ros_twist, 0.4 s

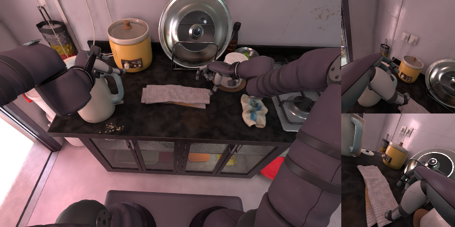R 624 -117 895, 9 37 -93, 71 63 32, 51, tips 15 -7 140, 15 84 140, 7 35 80, -9 32 70, -22 32 63. L 501 207 1094, 68 -43 -59, -60 -79 -12, 41, tips 15 -2 140, 15 -82 141, 6 -35 80, -9 -32 70, -22 -32 63. Camera 45 4 1467, 59 3 -81, 5 -100 0

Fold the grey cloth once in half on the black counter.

right_twist: {linear: {x: 0.017, y: -0.014, z: -0.002}, angular: {x: 0.10, y: 0.20, z: -0.57}}
right_gripper: {position: 0.029}
right_thumb: {thumb_x: 0.000, thumb_y: 0.037, thumb_z: 0.000}
right_index: {index_x: 0.000, index_y: -0.023, index_z: 0.001}
right_middle: {middle_x: 0.000, middle_y: 0.000, middle_z: 0.000}
right_ring: {ring_x: 0.000, ring_y: 0.000, ring_z: 0.000}
right_little: {little_x: 0.000, little_y: 0.000, little_z: 0.000}
left_twist: {linear: {x: 0.106, y: -0.063, z: -0.020}, angular: {x: 0.57, y: 0.15, z: -0.41}}
left_gripper: {position: 0.024}
left_thumb: {thumb_x: 0.000, thumb_y: -0.015, thumb_z: 0.000}
left_index: {index_x: 0.000, index_y: 0.020, index_z: 0.000}
left_middle: {middle_x: 0.000, middle_y: 0.000, middle_z: 0.000}
left_ring: {ring_x: 0.000, ring_y: 0.000, ring_z: 0.000}
left_little: {little_x: 0.000, little_y: 0.000, little_z: 0.000}
